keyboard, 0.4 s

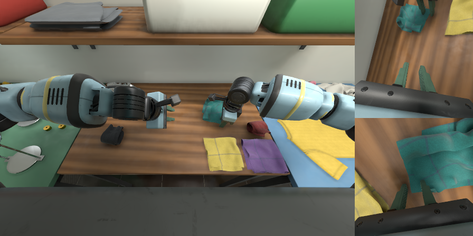R 219 480 322, 2 100 6, 27 -6 96, 32. L -24 369 281, 42 78 46, 0 50 -86, 26. Base. Head 0 54. Camera 1274, 0 81 58, 100 0 0

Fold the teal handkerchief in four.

R> d1 w1 x4
